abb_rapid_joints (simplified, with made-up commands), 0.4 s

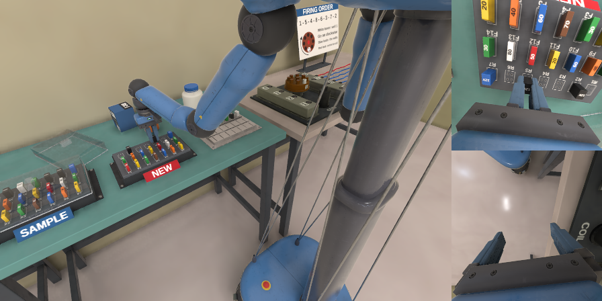R joints 69 3 110 0 -114 7, 211 -555 47, 0 0 -100, 97 24 0, 94. L joints 17 31 74 0 -105 -17, 593 375 73, 0 0 -100, 0 100 0, 15. Torso joints 830. Base. Camera -300 568 614, 68 -42 -60, -56 -82 -6
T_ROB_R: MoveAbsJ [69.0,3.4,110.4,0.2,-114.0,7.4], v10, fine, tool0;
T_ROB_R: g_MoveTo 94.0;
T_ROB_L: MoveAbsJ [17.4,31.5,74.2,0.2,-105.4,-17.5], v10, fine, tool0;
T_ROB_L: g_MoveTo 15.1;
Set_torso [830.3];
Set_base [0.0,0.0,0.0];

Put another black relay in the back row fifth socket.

T_ROB_R: MoveAbsJ [68.6,3.4,110.6,0.1,-114.1,7.7], v10, fine, tool0;
T_ROB_L: MoveAbsJ [17.4,31.4,72.0,0.2,-103.3,-17.5], v30, fine, tool0;
T_ROB_L: g_MoveTo 0.0;
Set_base [-0.1,0.0,0.0];
